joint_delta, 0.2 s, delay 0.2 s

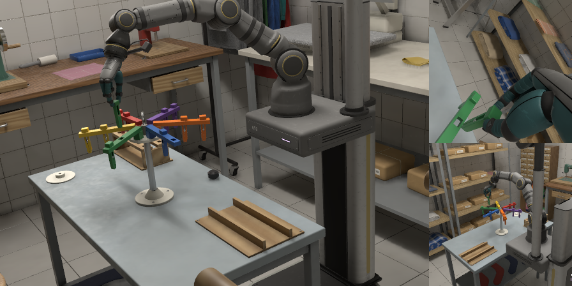R joints 27 42 31 55 -1 59 -36, 632 -41 345, -5 -3 -100, 88 47 -5, 7, tips 12 26 105, 13 54 106, 5 38 53. Torso joints 581. Base. Camera 1199 1418 775, -48 -81 -35, -84 54 -9

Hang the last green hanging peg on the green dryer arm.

R494523508507502482473493t501512496i501488496m500500501 B500500500
